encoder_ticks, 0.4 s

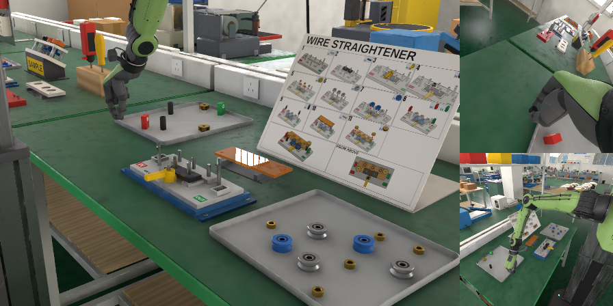R joints -59 77 90 5 76, 251 -498 52, -8 6 -99, 100 6 -8, 3, tips 14 33 124, 16 58 125, 6 44 65, -10 42 57. Torso joints 821. Base. Camera -903 102 423, 71 -61 -35, -65 -76 1
1382,2925,3071,2104,2918,3,14,33,124,16,58,125,6,44,65,-10,42,57,821,0,0,2048

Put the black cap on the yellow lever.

1438,2887,3325,1760,2933,0,19,60,113,21,33,113,6,44,63,-10,43,56,821,0,0,2048
